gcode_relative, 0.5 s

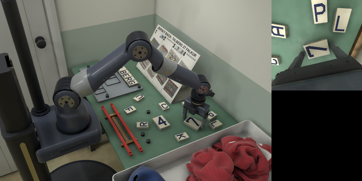R 591 -215 22, 0 1 -100, 36 -93 -1, 92. Base. Camera -82 -910 925, 36 70 -61, 89 -46 0

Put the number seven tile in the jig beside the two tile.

G91 G1 X0.1 Y0.4 Z0.3 A0.0 B0.1 C0.0 S72.2
